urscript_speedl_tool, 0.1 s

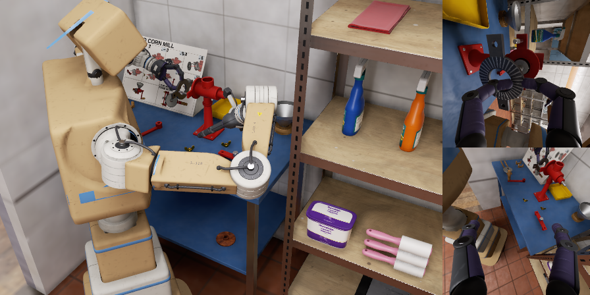R -17 768 1218, -43 63 65, 80 -7 59, 126, tips 0 -74 146, 0 74 147. L -179 897 1752, 82 30 -49, 26 -95 -14, 13, tips 0 17 130, 0 -13 130. Base. Camera 1104, -1 57 82, 100 2 0

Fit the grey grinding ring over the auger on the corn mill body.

speedl(in_tool([0.000, 0.000, 0.000, 0.00, 0.00, 0.00]), a=5) # right
rq_move(0) # right
set_thumb([0.000, 0.000, 0.000]) # right
set_index([0.000, 0.000, 0.000]) # right
speedl(in_tool([0.003, 0.009, 0.014, 0.01, -0.05, 0.01]), a=5) # left
rq_move(255) # left
set_thumb([0.000, 0.000, 0.000]) # left
set_index([0.000, 0.000, 0.000]) # left
set_base([0.000, 0.000, 0.00])
